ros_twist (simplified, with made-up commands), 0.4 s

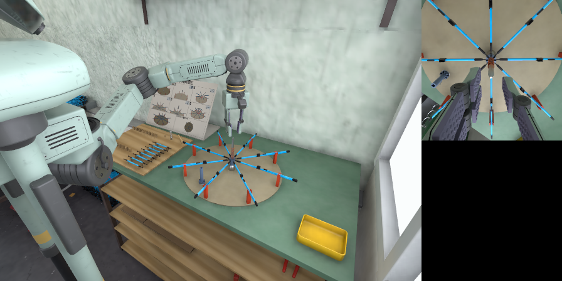R 683 -206 195, 0 0 -100, 70 -71 0, 28. Base. Camera 25 -530 562, 73 48 -50, 54 -84 -1

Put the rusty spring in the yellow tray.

twist: {linear: {x: 0.000, y: -0.001, z: -0.110}, angular: {x: 0.00, y: 0.00, z: 0.00}}
gripper: {position: 0.028}
cmd_vel: {linear: {x: 0.000, y: 0.000}, angular: {z: 0.000}}
